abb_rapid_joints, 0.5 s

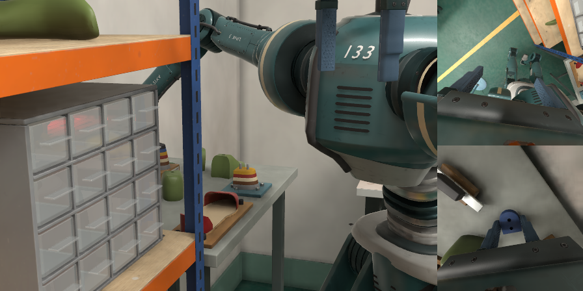R joints -36 109 -29 66 -32 46 -64, 263 -701 13, 1 0 -100, 27 -96 0, 42. L joints 125 55 -68 127 -38 113 -92, 226 201 399, 0 -1 -100, 0 -100 1, 110. Torso joints 379. Base. Camera 621 771 460, -36 -91 -22, -93 37 -1
T_ROB_R: MoveAbsJ [-36.1,109.1,-28.9,65.6,-31.9,45.7,-64.3], vmax, fine, tool0;
T_ROB_R: g_MoveTo 42.0;
T_ROB_L: MoveAbsJ [125.4,54.7,-67.5,126.7,-38.5,113.0,-92.0], vmax, fine, tool0;
T_ROB_L: g_MoveTo 110.0;
Set_torso [379.3];
Set_base [0.0,0.0,0.0];

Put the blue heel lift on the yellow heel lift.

T_ROB_R: MoveAbsJ [-25.1,114.8,-39.4,69.5,-28.8,48.4,-65.4], vmax, fine, tool0;
T_ROB_R: g_MoveTo 29.6;
T_ROB_L: MoveAbsJ [125.4,54.7,-67.5,126.8,-38.5,113.0,-92.0], vmax, fine, tool0;
